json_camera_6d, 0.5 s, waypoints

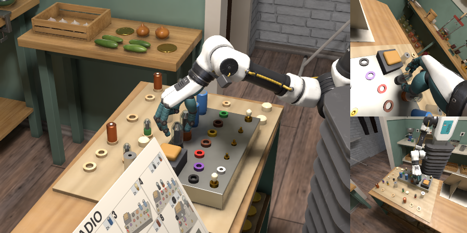R 5 31 1364, -2 86 51, -96 12 -24, 39, tips 15 19 125, 24 74 126, 6 73 125, -10 41 62, -22 39 57. Base. Camera 882, 0 -85 -53
{"arm": {"position": [0.005, 0.031, 1.364], "rotation": [0.263, 0.499, -0.826, -0.965, 0.118, -0.236], "gripper": 0.039, "thumb": [0.015, 0.019, 0.125], "index": [0.024, 0.074, 0.126], "middle": [0.006, 0.073, 0.125], "ring": [-0.010, 0.041, 0.062], "little": [-0.022, 0.039, 0.057]}, "base": [0.000, 0.000, 0.000]}

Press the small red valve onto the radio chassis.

{"arm": {"position": [0.000, 0.002, 1.347], "rotation": [0.279, 0.495, -0.823, -0.960, 0.126, -0.250], "gripper": 0.030, "thumb": [0.015, 0.027, 0.124], "index": [0.024, 0.069, 0.125], "middle": [0.006, 0.070, 0.125], "ring": [-0.010, 0.040, 0.066], "little": [-0.021, 0.040, 0.058]}, "base": [0.000, 0.000, 0.000]}
